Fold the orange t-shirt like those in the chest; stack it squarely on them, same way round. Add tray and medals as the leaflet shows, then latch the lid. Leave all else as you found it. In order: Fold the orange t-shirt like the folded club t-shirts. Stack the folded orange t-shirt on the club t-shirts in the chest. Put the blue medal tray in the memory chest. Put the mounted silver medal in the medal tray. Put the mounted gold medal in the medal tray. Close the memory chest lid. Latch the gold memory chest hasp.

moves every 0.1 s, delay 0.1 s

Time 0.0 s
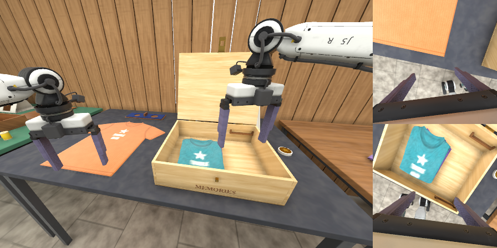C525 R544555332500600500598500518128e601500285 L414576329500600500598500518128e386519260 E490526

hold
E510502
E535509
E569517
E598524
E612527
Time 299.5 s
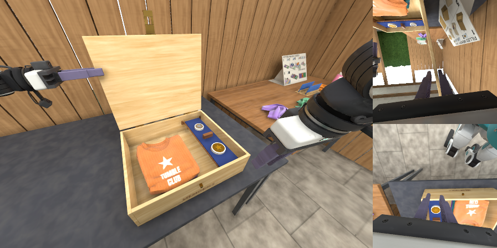C538 R553573302493597523404500473030e627525264 L426531369588501547453507588022e374531264 E500538

L510499478509503504500
L510500479509503504500
L510500479509503505500
L511501479509503505500
L511502479509503504500
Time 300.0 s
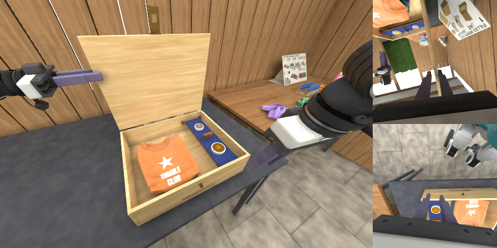C538 R553573302493597523404500473030e627525264 L431530358591500543458487590022e369533255 E500538

L510504479508504505500
L510505479508504505500
L510506480509504505500
L510507480509504505500
L510507480508503505500
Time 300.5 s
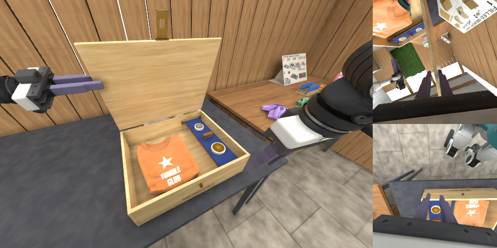C538 R553573302493597523404500473030e627525264 L437533346593502537466469588022e366535248 E500538

L509507481508503506500
L509508481508504506500
L509510481508504505500
L509511482508503505500
L508511482508503506500
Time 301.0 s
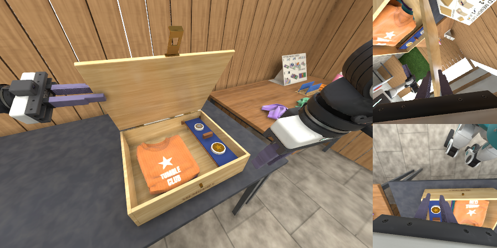C538 R553573302493597523404500473030e627525264 L442538336595506532475452584022e364536241 E500538

L508512483508504507500
L508512484508504507500
L507510487506503505500
L505507491504503504500
L502504495
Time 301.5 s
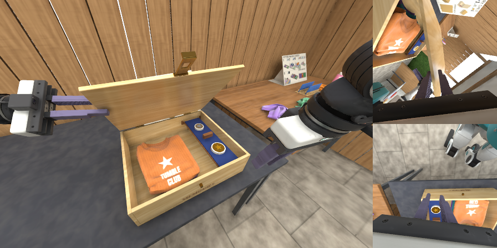C538 R553573302493597523404500473030e627525264 L446544327595513527486438578022e364538236 E500538

L501501499
L500500500500500500500
hold
hold
L501502498501501501500
L503506494503502503503
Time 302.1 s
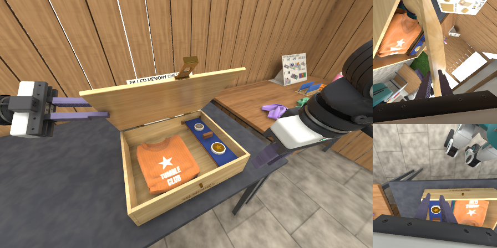C538 R553573302493597523404500473030e627525264 L447545326595515526488437577022e364538236 E500538

L505510490505502505500
L507513487506503507500
L507515487506504508500
L507515487506504508500
L506516487506504508500
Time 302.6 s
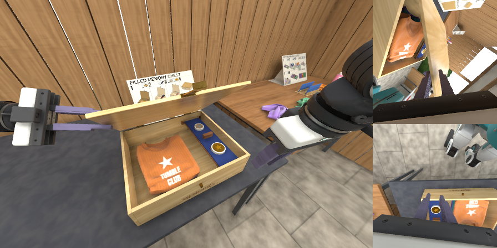C538 R553573302493597523404500473030e627525264 L450551320594524523501429570026e363538233 E500538

L506516488507504508500
L505516489507503508500
L504517489506503508503
L504517489506503508500
L504517490506503508504
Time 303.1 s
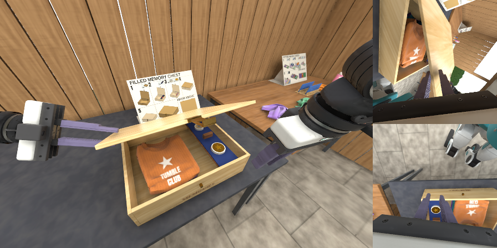C538 R553573302493597523404500473030e627525264 L453561313591535521517422560026e363539230 E500538

L504518491506503508500
L503518491506503508500
L503519492506502509500
L503519493506502509500
L503519493506502508500
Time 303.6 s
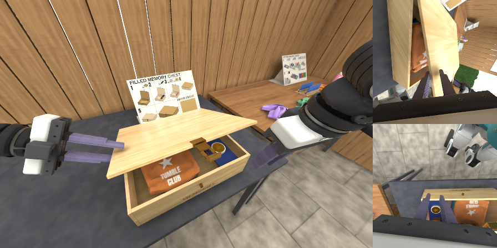C538 R553573302493597523404500473030e627525264 L455571308585548522533419549030e363539227 E500538

L503519493506502508503
L502519494506502509500
L502519495506502509500
L502520496506501509500
L501519497505500508500
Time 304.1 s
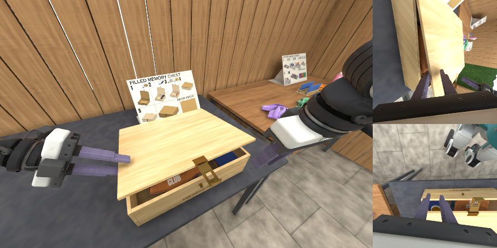C538 R553573302493597523404500473030e627525264 L456583305577559525548421538034e363539226 E500538

L501515497504500507500
L501511498503501505500
L501505499
hold
L500499500500500500500
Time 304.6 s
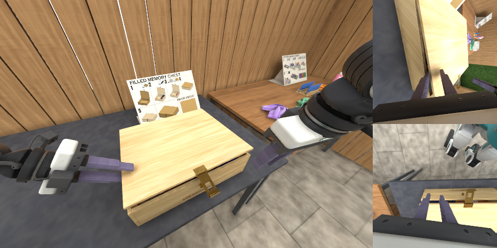C538 R553573302493597523404500473030e627525264 L457589304571564528555424533034e363540226 E500538

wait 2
L500499499
L499500499
L498501499
L498501499
L498501499
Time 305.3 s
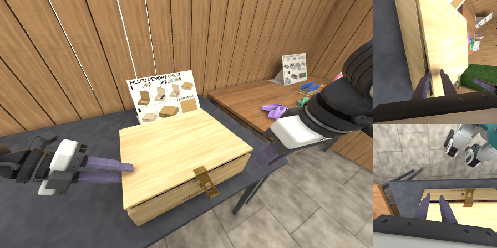C538 R553573302493597523404500473030e627525264 L456589304571564529556424533034e363540225 E500538

L497502499
L497503498
L497504498
L496504498
L496505498
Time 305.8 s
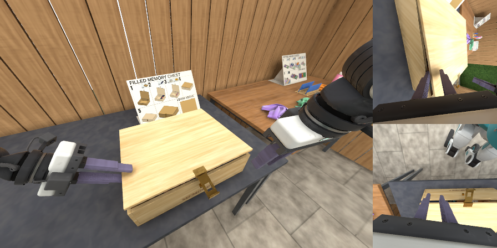C538 R552573302493597523404500473030e626525264 L456590304572563529555423532032e363540224 E500538

L495506498
hold
L494507497
L493508497
L492508496
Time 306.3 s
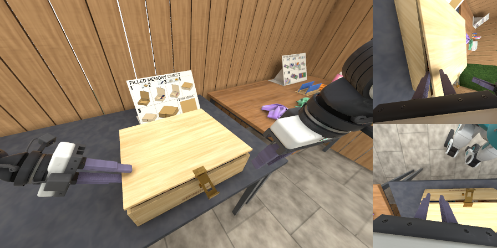C538 R552574302493597523404500473030e626525264 L455590304572562530554422531031e362540223 E500538

R499499500 L491508496
L488508494
L485508493
hold
hold
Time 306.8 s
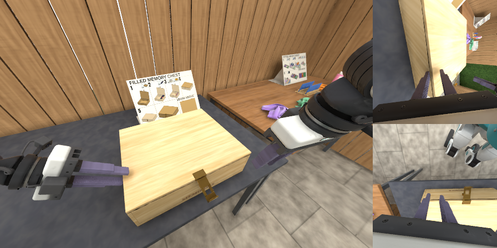C538 R553573302493597523404500473030e627525264 L452591302572563529554423532033e363540220 E500538

L501500500
hold
R498500499500500500497 L499499499
R493501497500499500500 L495497498
R487501495500497500500 L490495496500500500503
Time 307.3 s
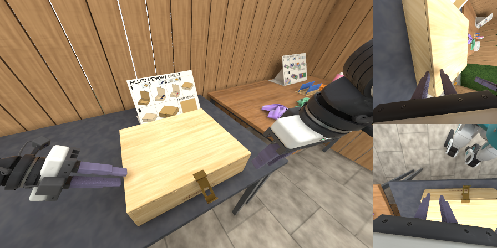C538 R552573302493597523404500473030e627525264 L452592302571564528555424533033e363540220 E500538

R478502491499496499500 L483492495
R471504488499495499495 L479489494500500500505
R469505488499495500500 L477487495500501502500
R469506488499495500497 L477486497500503504503
R469508488499496500500 L477486499500504506500
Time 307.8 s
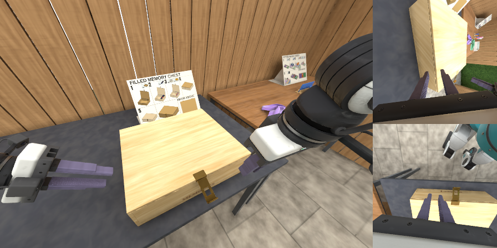C538 R540575297493597522406500466022e618522274 L442586299571565528556424533038e364540212 E500538

R469509489499496500500 L477486501501504506506
R470510489499496501500e475494519 L476485503501504506500
R472511490499496501500 L477485505500503506500
R477510492500497500500 L482488505500503505500
R483508495500498500497 L487492504501502504500
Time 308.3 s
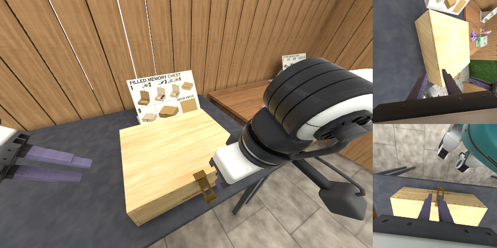C538 R523580291491598519409500459019e604519286 L429578300565572524567431528047e364540212 E500538

R491504498500498501497 L493495503
R498501499499499501497 L498498501500500500503
hold
R500500500500500500500
hold
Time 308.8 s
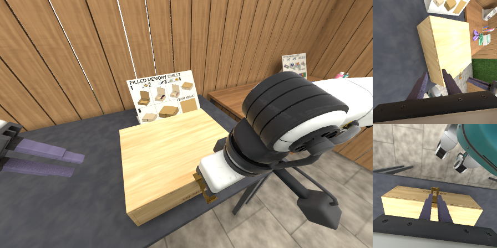C538 R519582290491598518410500457016e599519289 L426576301563574524569433526047e364539214 E500538

hold
hold
hold
R500506500
R499513501
R499520502
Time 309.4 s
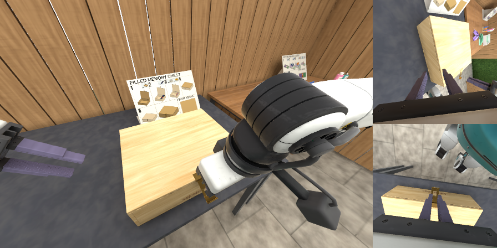C538 R519583290491598519410500457016e599520290 L426576301563574524569433526050e364540214 E500538

R499524502
R499522501
R499516501
R499509501
R499506501
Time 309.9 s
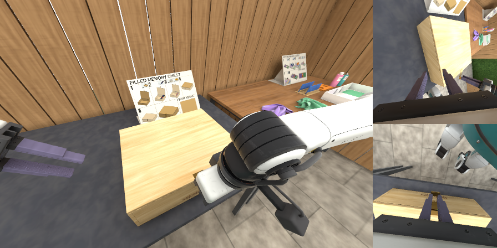C538 R518594291491598519410500457016e598526292 L426576301563574524569433526050e364539214 E500538

R499506502
R499508502
R500508502
R500508501
R499508502
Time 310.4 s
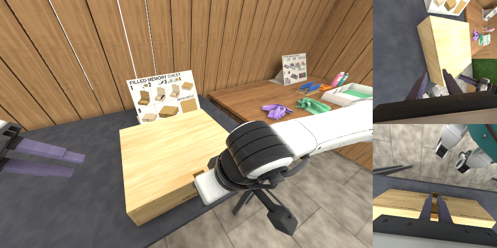C538 R518598291491598519410500457016e598528292 L426576301563574524569433526050e364539214 E500538

R498508503
R498508504
R498507504
R498507504
R497507505
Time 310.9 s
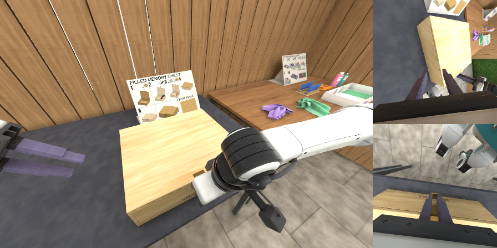C538 R517602293491598519410500457016e597531293 L426576301563574524569433526050e364539214 E500538

R497506507e498499501
R497504507e498498501
R497503507 L500500500
R497504507
R497503506
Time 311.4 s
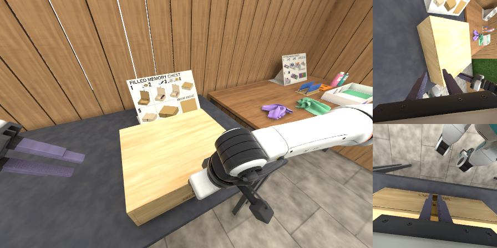C538 R515605297491598519410500457016e596532294 L426576301563574524569433526050e364540214 E500538

R498501504
R499500502
hold
hold
R499500501
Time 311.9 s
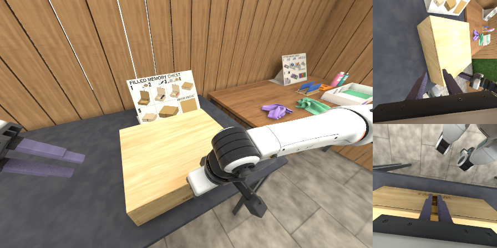C538 R515606298491598519410500457016e595532294 L426576301563574524569433526050e364539214 E500538

R499500502
R499500502
R499500502
hold
hold
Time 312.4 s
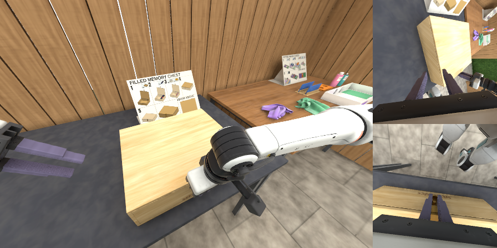C538 R514606299491598518410500457016e594532294 L426576301563574524569433526050e364540214 E500538

R503497496
R508493489501501500508
R516485485500502500500
R521478487500502500517
R524474493500503500500
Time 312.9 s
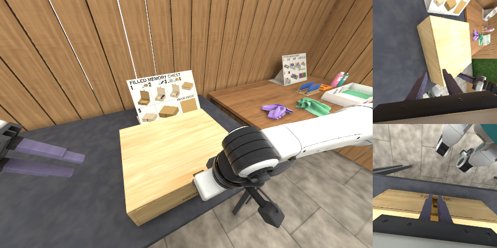C538 R519601294491598519409500458016e598530292 L426576301563574524569433526050e364540214 E500538

R526472499500503500520
R528473502499503500500
R530475503499504499509
R531477503500504499500
R531478504500504499508
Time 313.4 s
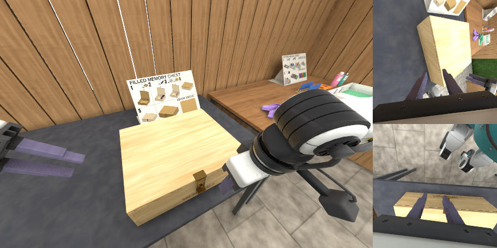C538 R534586294492598520407500464051e613525280 L426576301563574524569433526050e364540214 E500538

R533480505499504499500
R534482506500503500507e523499468
R534483507500503500500
R533485508500504499504
R527489507500503499500
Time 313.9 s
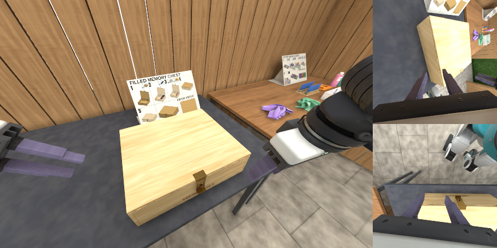C538 R553576297493598520404499470070e627525263 L426576301563574524569433526050e364540214 E500538

R520493505500502499500
R511497503
hold
hold
hold
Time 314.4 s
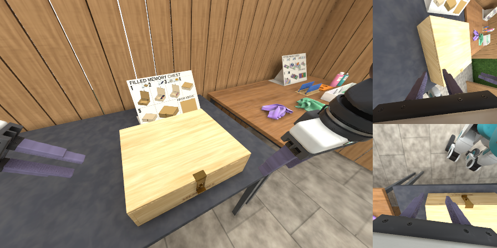C538 R560574299494598520404500473070e631527257 L426576301563574524569433526050e364539214 E500538

hold
hold
hold
hold
hold
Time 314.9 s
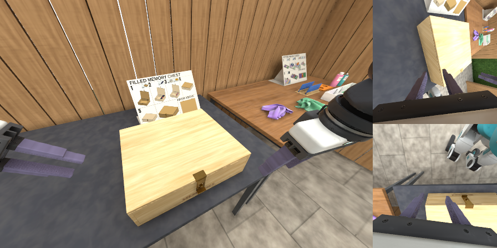C538 R560574299495598520404500473070e631526257 L426576301563574524569433526050e364539214 E500538

hold
hold
hold
hold
hold
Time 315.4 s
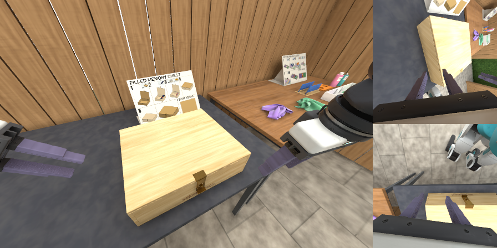C538 R560574299495598520404500473070e631526257 L426576301563574524569433526050e364539214 E500538

done
